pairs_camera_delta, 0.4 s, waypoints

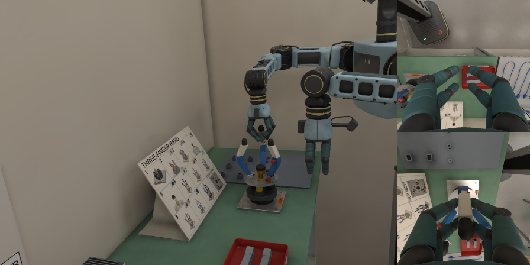R 235 19 1341, 12 96 26, 93 -1 -38, 14, tips 19 -14 130, 19 17 131, -19 5 127, -19 -7 127. L 309 88 921, 10 95 29, -36 31 -88, 16, tips 19 16 131, 19 -16 131, -19 -17 131, -19 17 131. Base. Camera 674, -10 -95 -29

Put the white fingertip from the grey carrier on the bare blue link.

R: position x=+1 y=+8 z=+2 rotation rx=+0.0 ry=+0.1 rz=+0.2 grip=-14 thumb thumb_x=+0 thumb_y=+13 thumb_z=-5 index index_x=+0 index_y=-21 index_z=-9 middle middle_x=+0 middle_y=-9 middle_z=-4 ring ring_x=+0 ring_y=+9 ring_z=-4 | L: position x=+0 y=+0 z=+1 rotation rx=+0.0 ry=+0.0 rz=-0.3 thumb thumb_x=+0 thumb_y=+0 thumb_z=+0 index index_x=+0 index_y=+0 index_z=+0 middle middle_x=+0 middle_y=+1 middle_z=+0 ring ring_x=+0 ring_y=+1 ring_z=+0 | base forward=+0 left=+0 turn_left=+0.0
